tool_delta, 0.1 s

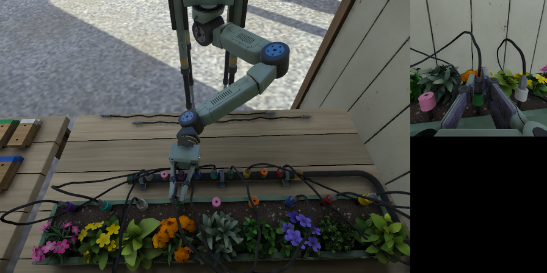R -84 538 175, -11 -4 -99, -99 1 11, 12. Base. Camera 716, -2 83 55, 100 2 0

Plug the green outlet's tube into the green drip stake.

R480499500499495500488 B500500500
